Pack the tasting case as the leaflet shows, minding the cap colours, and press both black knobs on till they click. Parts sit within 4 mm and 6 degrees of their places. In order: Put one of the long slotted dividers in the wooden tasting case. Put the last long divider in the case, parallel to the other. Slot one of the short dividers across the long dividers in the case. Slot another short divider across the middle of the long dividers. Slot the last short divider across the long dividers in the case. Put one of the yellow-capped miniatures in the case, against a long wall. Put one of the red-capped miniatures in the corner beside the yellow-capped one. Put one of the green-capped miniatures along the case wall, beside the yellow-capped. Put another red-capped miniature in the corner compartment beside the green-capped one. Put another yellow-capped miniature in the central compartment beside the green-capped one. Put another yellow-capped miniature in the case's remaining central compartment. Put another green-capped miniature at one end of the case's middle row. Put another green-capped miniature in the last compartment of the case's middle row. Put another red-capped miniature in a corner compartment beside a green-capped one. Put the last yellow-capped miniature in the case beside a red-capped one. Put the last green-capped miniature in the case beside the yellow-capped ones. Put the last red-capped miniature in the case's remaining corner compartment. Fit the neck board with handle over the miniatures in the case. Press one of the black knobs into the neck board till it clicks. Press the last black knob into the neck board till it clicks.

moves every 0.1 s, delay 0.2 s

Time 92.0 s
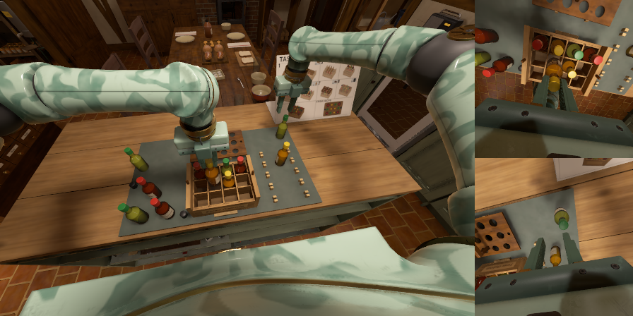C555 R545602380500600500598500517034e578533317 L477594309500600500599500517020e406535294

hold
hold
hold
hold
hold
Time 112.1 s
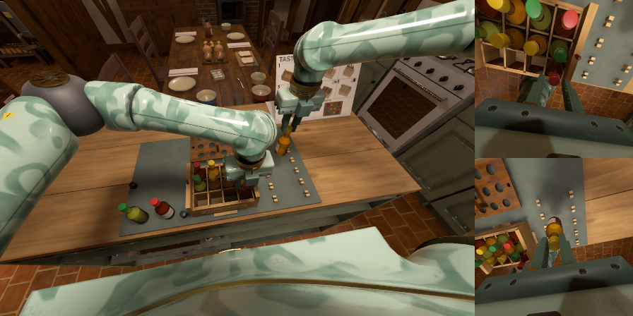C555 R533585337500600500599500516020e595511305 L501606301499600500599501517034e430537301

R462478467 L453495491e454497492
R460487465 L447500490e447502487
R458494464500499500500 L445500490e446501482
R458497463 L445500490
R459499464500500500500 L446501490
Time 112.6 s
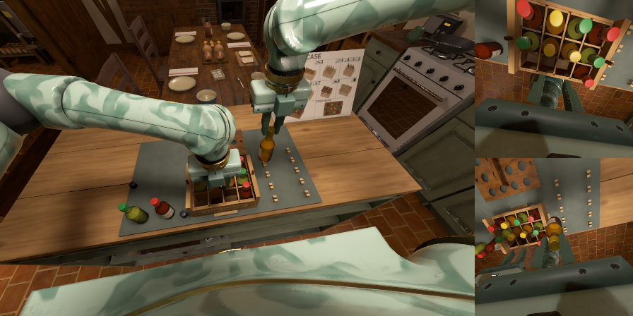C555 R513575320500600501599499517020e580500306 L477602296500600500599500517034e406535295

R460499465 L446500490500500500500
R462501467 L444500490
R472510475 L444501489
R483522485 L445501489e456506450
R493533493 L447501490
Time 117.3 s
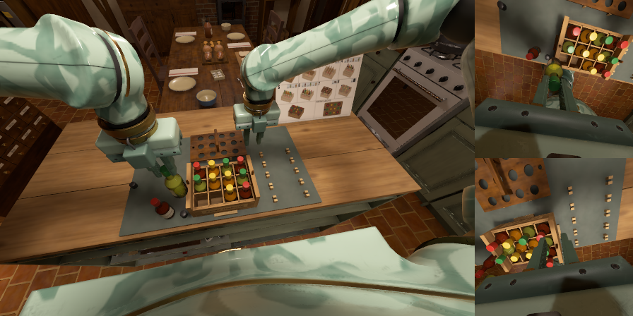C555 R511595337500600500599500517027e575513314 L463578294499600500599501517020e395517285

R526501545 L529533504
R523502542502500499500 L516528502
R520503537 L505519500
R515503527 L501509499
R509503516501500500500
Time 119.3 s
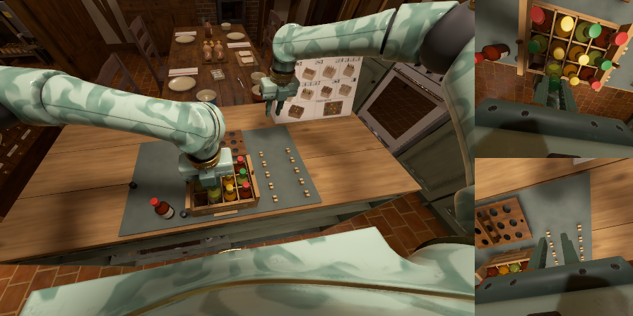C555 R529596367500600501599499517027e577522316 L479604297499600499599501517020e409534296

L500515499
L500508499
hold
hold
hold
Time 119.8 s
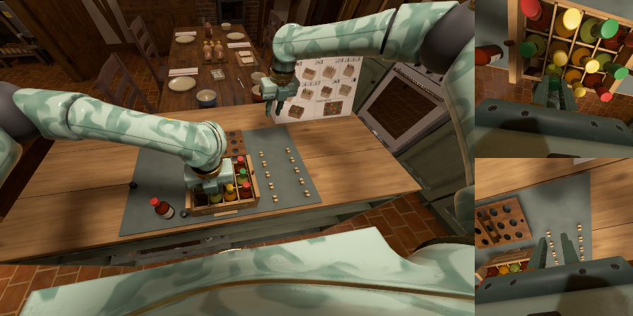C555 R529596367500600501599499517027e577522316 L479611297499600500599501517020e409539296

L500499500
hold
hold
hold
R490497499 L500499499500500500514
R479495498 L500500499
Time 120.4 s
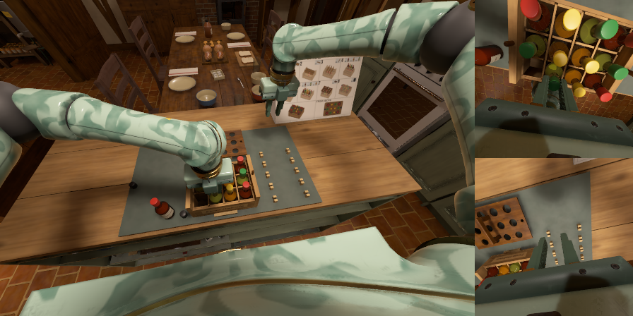C555 R529596367500600501599499517027e577522316 L479611297499600499599501517020e409539296

R464495497
R452496497 L500498500
R446498496 L500490499
R445500496 L498482499
R446503496 L490479497
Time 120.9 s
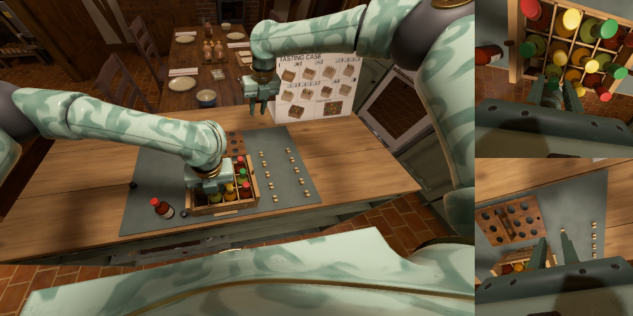C555 R509594366501600501599499517027e561522319 L479610297499600499599501517034e409538296

R447508497e448510498 L479481496
R449517497e449518495 L463489493
R452524497e452530493 L451496490
R462531497e461536491 L446500489500500500500
R475534498 L446501489500500500500
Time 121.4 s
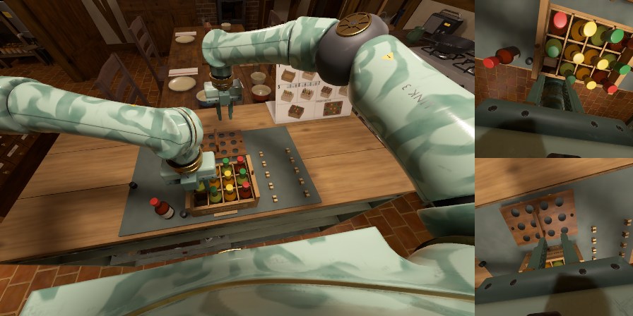C555 R481601364501600501599499517027e534532317 L464602294500600500599500517034e394532288

R488529500 L449502489
R496520500 L454503490500500500500
R500509501 L466504493
L480505495
L491503498
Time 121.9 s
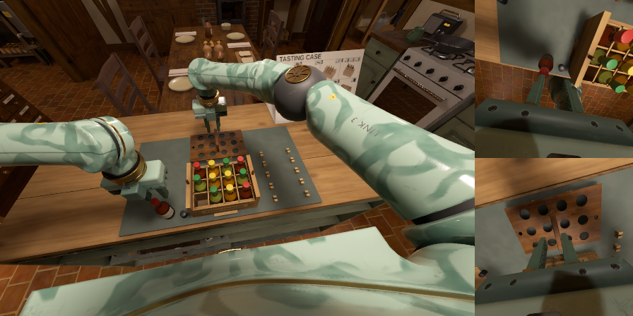C555 R474614364501600501599499517027e524543314 L438604289501600500599499517034e372535266

hold
hold
hold
L501506500
L502512499
L501517499
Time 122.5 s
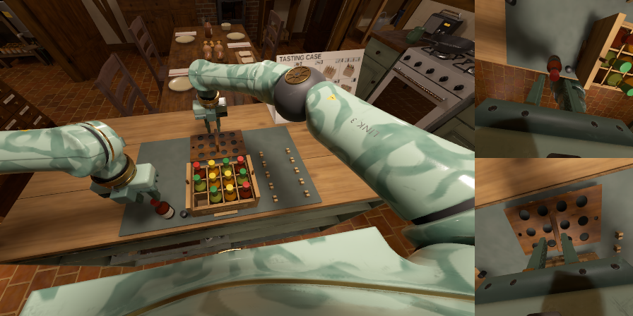C555 R474614364501600501599499517027e524543314 L437605289501600500599499517034e370536264

L501519499
R500500499 L500515499
L500509499
hold
hold
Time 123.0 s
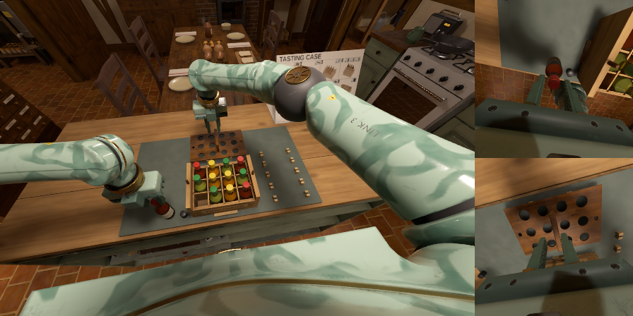C555 R474614364500600501599499517027e524543314 L437613289501600500599499517034e371541265

hold
L501500500500500501466
hold
L500500500
hold
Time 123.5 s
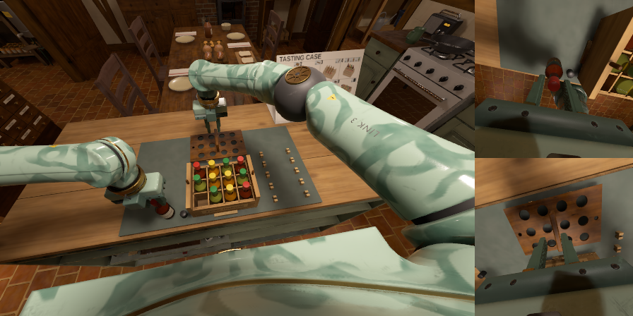C555 R474614364501600501599499517027e524543314 L437614289500600500599500517020e372541266

hold
hold
L500491499
L501481500
L503467501
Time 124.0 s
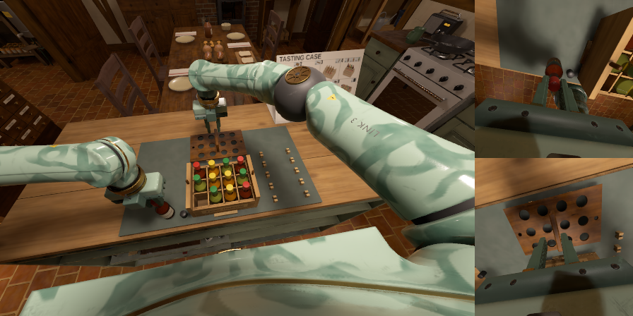C555 R474614364501600501599499517027e524543314 L437613289500600500599500517020e371540266

L506456501
L512451502
L518453504
L526458506
L534467507500500499500e527476524
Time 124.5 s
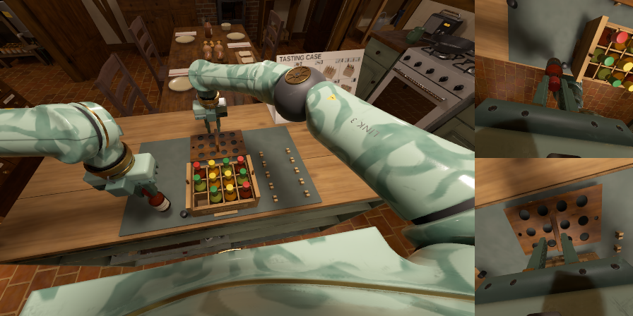C555 R474614364501600501599499517027e524543314 L442591290500600500599500517020e374525268

L542481508e533484530
L546493509e541491534
L541501508
L531507505
L516519502
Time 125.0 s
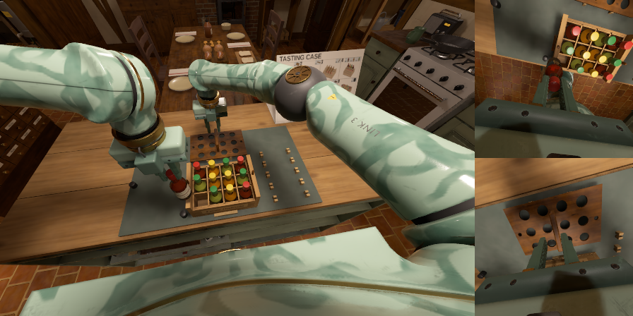C555 R474614364500600501599499517027e524543314 L462582294500600500599500517020e392517283

L505528500
L500525499
L500516499
L500507499
L500502499
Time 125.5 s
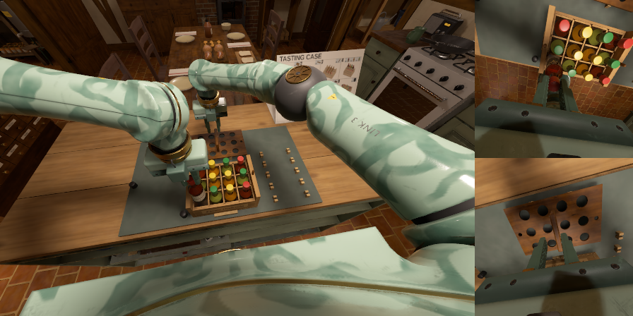C555 R474614364501600501599499517027e524543314 L467593295501600500599499517020e397524288

hold
hold
R503505499 L500501499
R505512499499500501500 L501503499500500501500
R504518499 L501505499
R502520499499500500500 L500508499
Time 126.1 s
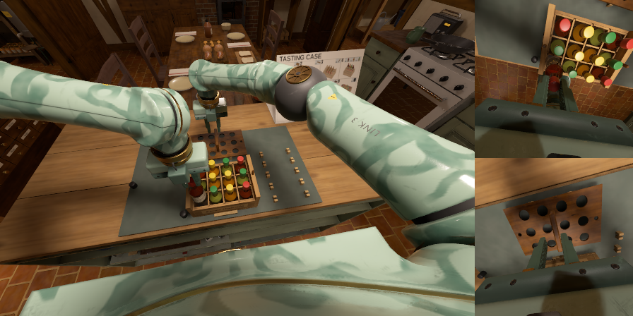C555 R475616364500600501599499517027e525544314 L467594295500600500599500517020e397524289

R500515499 L500515499
R499509499500500500473 L500521499
R500504500 L500526499
L500527500e501524502
L500522500e500521501
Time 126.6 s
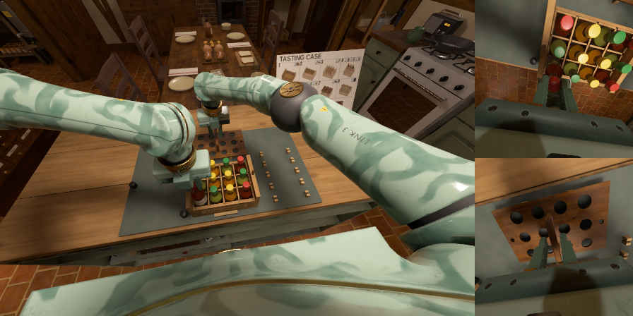C555 R475623364500600500599500517012e523549312 L467603295500600500599500517020e398531290

L500515499
L500507499
hold
hold
L501500500500500500514
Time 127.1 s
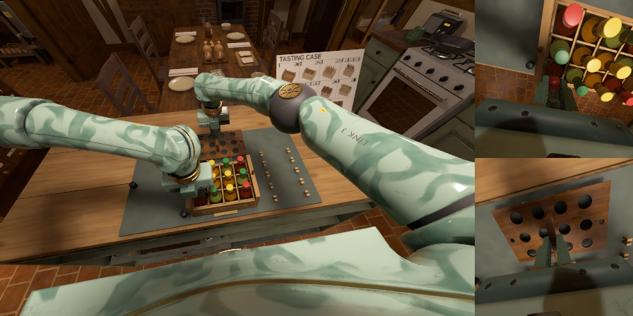C555 R475623364500600500599500517011e523550312 L467612295500600500599500517020e398538291

hold
hold
hold
R501497499 L500494500
R501488499 L500486500
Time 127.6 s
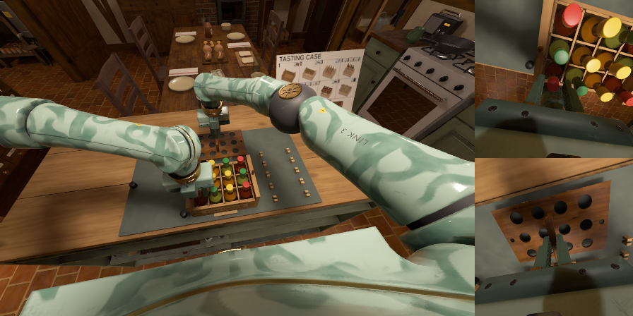C555 R475623364500600500599500517011e523550312 L467612295500600500599500517034e398538291

R501473497 L495480501500502500500
R502458492e521464510 L485480504500506500500
R503451484 L475485507500511500500
R504451476500500499500 L467491508500515500500
R505457468 L465495509500517500503
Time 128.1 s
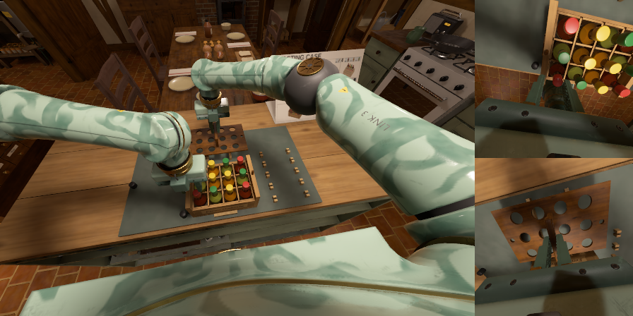C555 R476605359500600501599500517011e532536317 L459603297500600500600500505034e391532286

R506463461 L466496509500518500500
R508474455e523464497 L469498508500518501500
R509484451 L469498508500518501500
R509492448 L470499509500518500500
R508497446 L470499509500518500500
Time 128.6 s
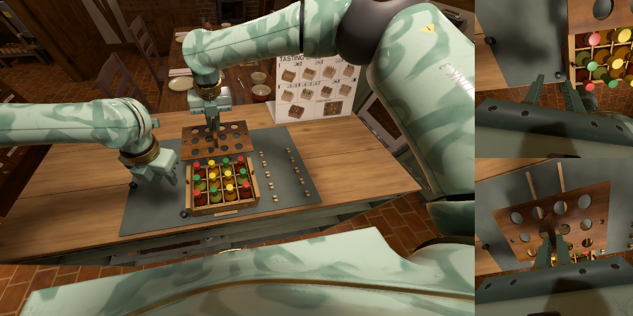C555 R479591339500600502599500517011e545516317 L443601301500600500597500475037e377535274

R508500448 L471500508500518501500
R508502453 L472500507500518501500
R507504464 L472502507500518500500
R504506478 L472503508500518500500
R502505489 L472505508500518501500
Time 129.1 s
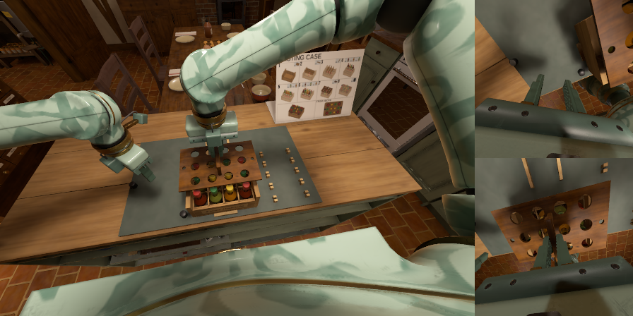C555 R482592315500600502599500517011e548508315 L427602306501600500583499444037e370538263

L472507508500518501500
L473508508500518500500
L473511507500518500500
L474514507501518500500
L475517507500518500500
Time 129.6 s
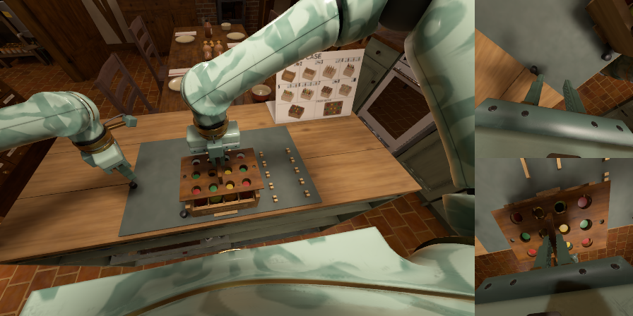C555 R483594312500600501599500517011e548508314 L412606310500600500559499420037e366541256

L476520506500518500500
L477524506500518500500
L481528504501517500500
L486530503501516500500
L492526502501512500500
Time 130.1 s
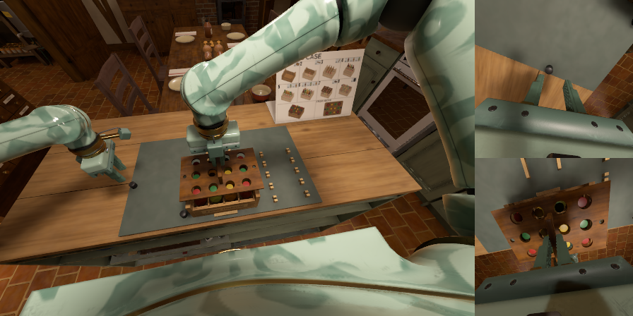C555 R483593312500600501599500517011e548508314 L400618314501600499529499404037e365548253

L497519501500507500500
L499511500500503501500
L500505499
L501501499501500500500
hold
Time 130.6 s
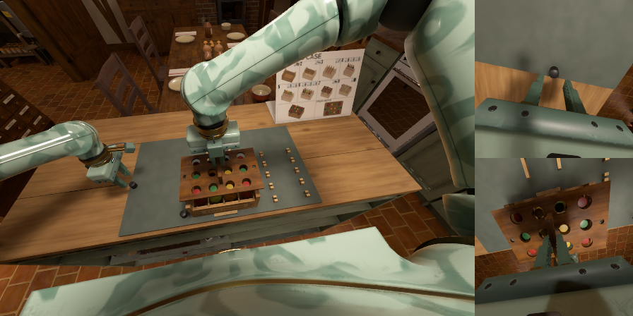C555 R483593312500600501599500517011e548508314 L397627314500600499517499401037e366552253

hold
R500500499 L500499500
R500502499499500501500
R500506499
R500509500
R500510500
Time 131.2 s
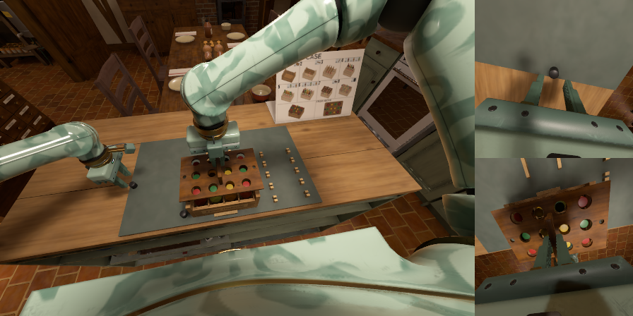C555 R483594312499600500599501517011e549509315 L397627315500600500517500402037e366552253

R500508499
R500505499
hold
hold
hold
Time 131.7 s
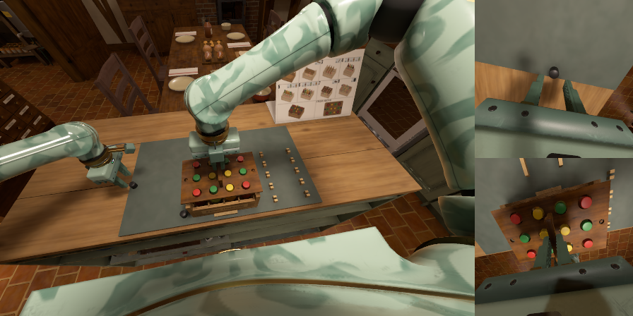C555 R483599312499600500599501517011e548511316 L397627315500600500517500402037e366552253

R501504500 L501506500
R501509499 L501514500500501500500
R500510499 L501521500
R499508500 L500523499
R500504500 L501517499
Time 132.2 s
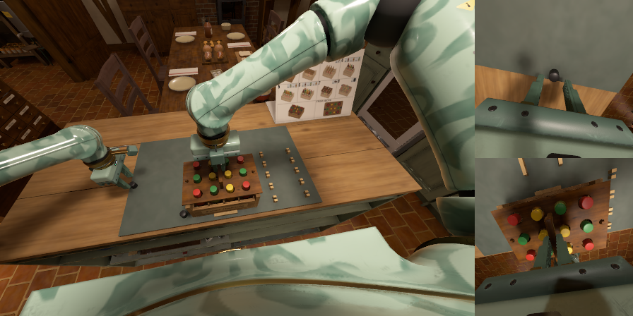C555 R483602312499600500599501517011e547513316 L397633315500600500517500401037e367554254

L500510499
L500504499
hold
hold
L500499500500500500463
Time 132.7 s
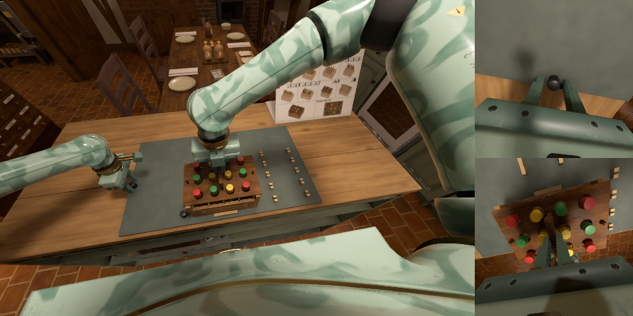C555 R483603312499600500599501517011e547514317 L397638315500600500516500401037e368557255

hold
L501500500
hold
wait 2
R500500499500500500516 L500491500
L501480500
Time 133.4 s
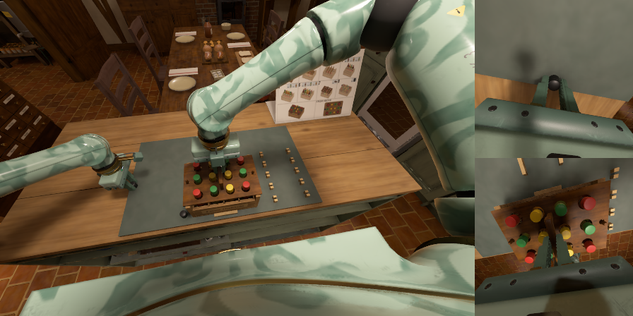C555 R483603312499600500599501517011e547514317 L397638315500600500516500401021e368557255

L505467499
R500498500 L510457498
R501490500 L518453497
R504482500 L524456496
R518480500 L531461495
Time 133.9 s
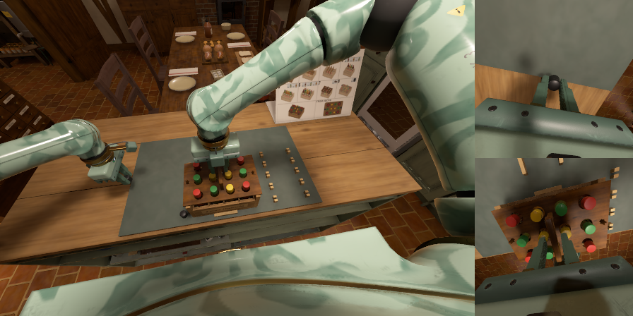C555 R483602312499600500599501517027e547513316 L402620314500600501516501401021e366549253

R535483501 L538465494
R548489502 L544473493
R553495502 L548482493
R554498502 L549491493500500500500
R556499502500500499500 L551497492
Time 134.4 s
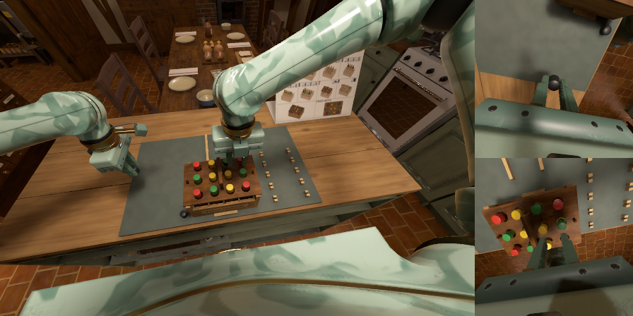C555 R501594313499600500599501517027e567507314 L422604311500600500517500401021e369543262

R556500502 L551499491
R556501502 L550501491
R555501502 L545502492
R554501502e556522470 L540503493
R551502501e552531468 L527505495
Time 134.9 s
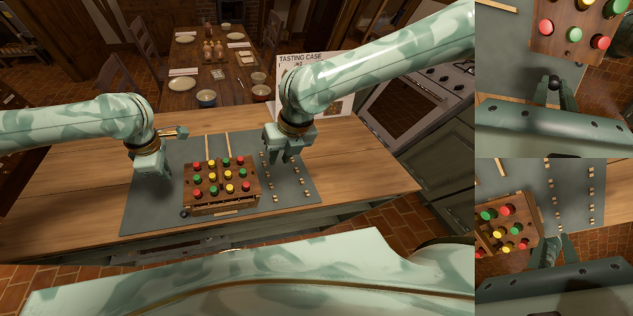C555 R531594314499600500599501517027e597511303 L449604307500600500517500401021e383542279

R546504502e543529468 L514506497
R533504501e529521475 L505504499
R520503501
R510502500
hold
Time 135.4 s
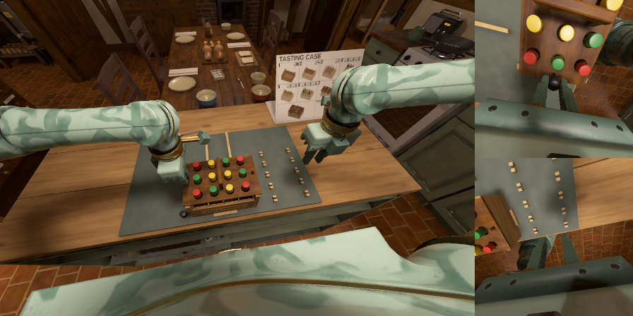C555 R552596315499600500599501517027e617523289 L456606306500600500517500401021e388544284

hold
hold
L500502499
L500504500
L500507500
L500507500
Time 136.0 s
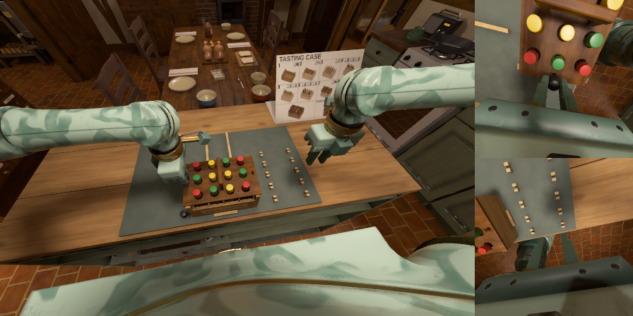C555 R553596315500600500599500517027e618524288 L456607306500600500516500401021e388545284

L500504500
L500501499
hold
R500500500
L500501500
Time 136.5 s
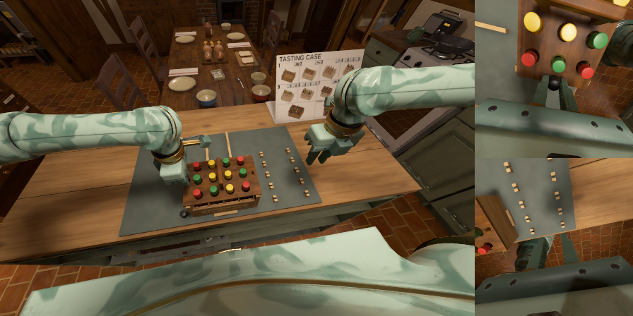C555 R553597315500600500599500517027e618524288 L456610306500600500516500401021e388546284

L500505500
L500510499
L500511499
L500510500
L500510499
L500509499
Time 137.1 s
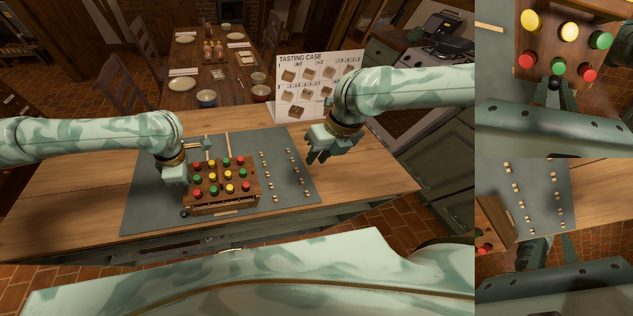C555 R553597315500600500599500517027e618524289 L456612306500600500517500401021e389548284

L500504499
L500499499
L500498499
hold
hold
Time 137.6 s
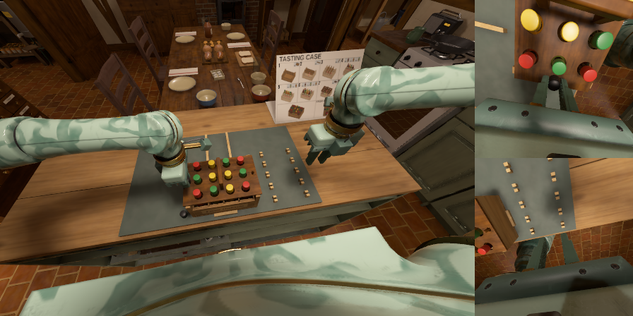C555 R553597315500600500599500517027e618524288 L456612305500600500516500401021e388548283

hold
L500499499500500500500
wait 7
L500500499500500500515
hold
hold
L500499500
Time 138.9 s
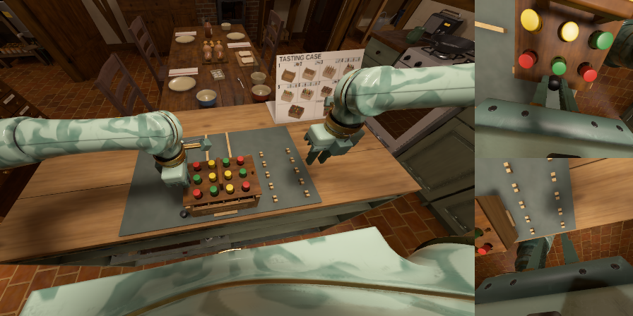C555 R553597315500600500599500517027e617524288 L456612306500600500516500401036e388548283

L500497500
L500489500
L499482498
L497481491500500499500
L494486481500500497500
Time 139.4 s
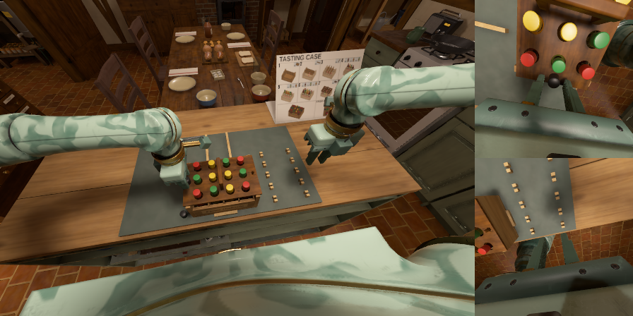C555 R553597315500600500599500517027e617524288 L456608305500600501517500401036e388545283

L489496471500499495500
L487508466501499494500
L490526470501500493500
L494538479501500493500
L497542487500500494500
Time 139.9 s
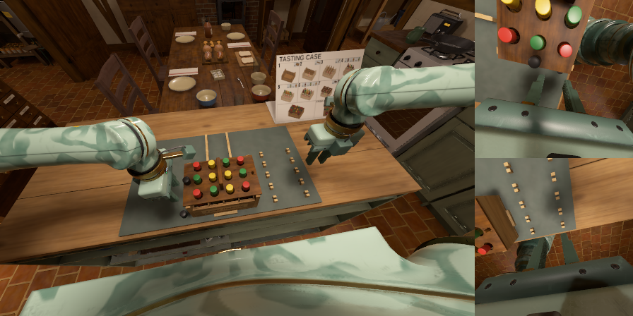C555 R553597315500600500599500517027e618524289 L452610292510600502517501401036e377548272

L499537493500500495500
L499527496501500497500
L499516498
L500507499
hold
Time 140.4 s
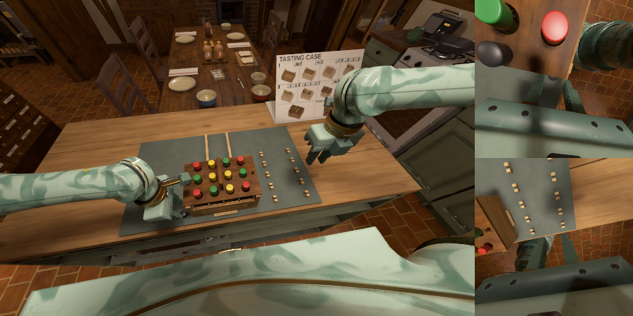C555 R553597315500600500599500517027e618524288 L450627288517599503517500402036e374560264

hold
L500501500
L500507500500501499500
L501514500
L500519500500500500500
L500522499
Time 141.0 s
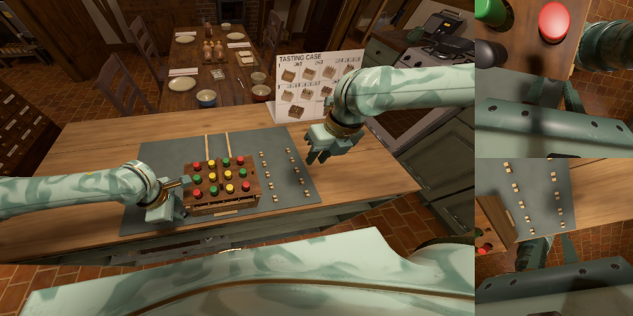C555 R553597315500600500599500517027e617524288 L451630288518598503517500401036e374562263

L500518499
L500510500
L500504500
L499504499499500501464
L499505499499500501500
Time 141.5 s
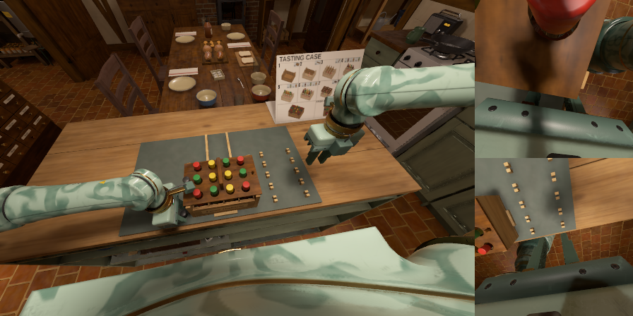C555 R553597315500600500599500517027e617524289 L451637288518598504517500401036e375566262

hold
hold
hold
hold
L499494499
L499481499
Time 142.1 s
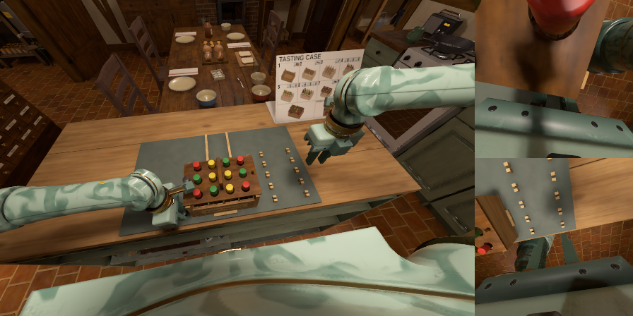C555 R553597315500600500599500517027e617524289 L451637288518598504517501401021e375566262

L500462501
L501449501
L503444501
L506445503
L514448506
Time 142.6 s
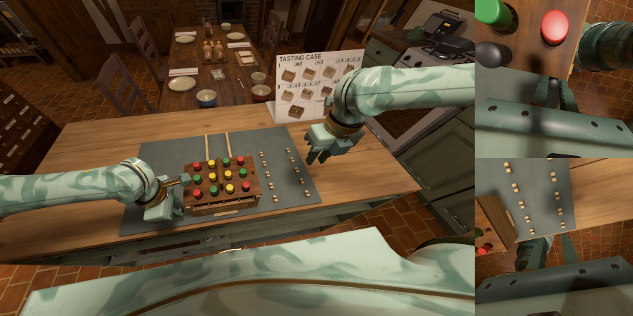C555 R553596315500600500599500517027e617524289 L451620288517598503517500401021e373555265

L523451510
L534463515
L543476519
L548488522
L550496523
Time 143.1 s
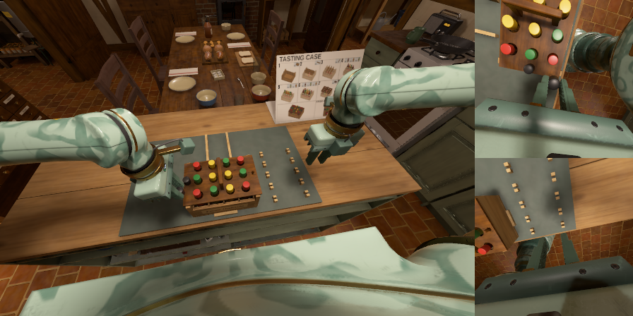C555 R553597315500600500599500517027e617524289 L463596294517599503517500401021e385540282

L551501522
L551503522
L551506522e549510519
L549511522
L544518520
